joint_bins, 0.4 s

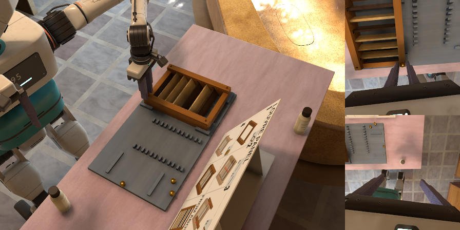R joints 151 29 -112 96 -38 99 -120, 349 -130 332, 0 0 -100, 0 -100 0, 128. L joints 128 80 -121 129 99 -91 61, 331 336 75, 0 0 -100, 23 -97 0, 25. Torso joints 240. Base. Camera 957 -227 1023, -41 45 -79, 77 64 -3

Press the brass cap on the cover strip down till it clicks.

128 128 128 128 128 128 128 255 130 128 131 127 131 125 128 49 128 128 128 128
